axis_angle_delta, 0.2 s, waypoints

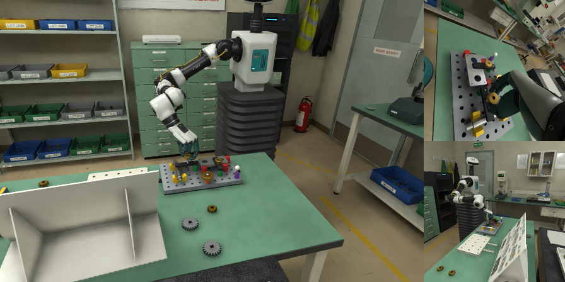R 434 -444 96, 1 0 -100, 64 77 0, 23, tips 15 26 124, 24 64 125, 7 65 126, -10 43 56, -22 42 51. Base. Camera 1344 -609 624, -86 25 -45, 26 96 3

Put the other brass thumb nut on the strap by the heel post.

position: 0.0 0.0 -0.4; rotation: -0.07 -1.00 -0.01 1.3; gripper: 0.8; thumb: 0.1 1.4 -0.4; index: -0.1 -0.6 -0.2; middle: 0.0 -0.8 -0.3; ring: 0.0 0.0 0.0; little: 0.0 0.0 0.0
base: 0.0 0.0 0.0
